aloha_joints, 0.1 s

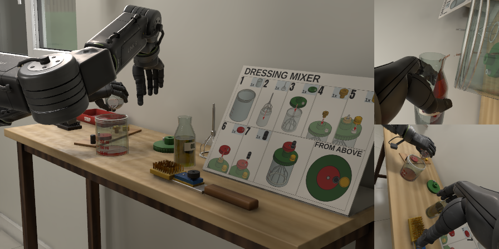R joints 47 84 -28 115 106 -69 -16, 447 -321 211, 6 6 -100, 70 70 9, 81, tips 13 -10 103, 18 89 104, 3 90 105, -11 90 102, -24 88 86. L joints 44 24 -59 110 -21 -52 27, 602 3 137, 87 10 -49, -43 66 -62, 37, tips 16 -9 104, 18 -57 105, 4 -60 106, -11 -63 102, -23 -60 91. Torso joints 682. Base. Camera -256 -1255 394, 65 73 -21, 74 -67 1
[0.765, 0.416, -1.025, 1.923, -0.367, -0.915, 0.467, 0.46, 0.016, -0.009, 0.104, 0.018, -0.057, 0.105, 0.004, -0.060, 0.106, -0.011, -0.063, 0.102, -0.023, -0.060, 0.091, 0.827, 1.470, -0.487, 1.999, 1.850, -1.204, -0.285, 1.00, 0.013, -0.010, 0.103, 0.018, 0.089, 0.104, 0.003, 0.090, 0.105, -0.011, 0.090, 0.102, -0.024, 0.088, 0.086, 0.682, 0.000, 0.000, 0.000]

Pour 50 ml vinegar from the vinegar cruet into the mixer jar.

[0.765, 0.413, -1.020, 1.922, -0.355, -0.917, 0.472, 0.28, 0.017, -0.052, 0.089, 0.017, -0.033, 0.097, 0.004, -0.046, 0.100, -0.010, -0.058, 0.101, -0.023, -0.058, 0.091, 0.826, 1.471, -0.487, 1.999, 1.850, -1.203, -0.285, 1.00, 0.013, -0.010, 0.103, 0.018, 0.089, 0.104, 0.003, 0.090, 0.105, -0.011, 0.090, 0.102, -0.024, 0.088, 0.086, 0.683, 0.000, 0.000, -0.001]
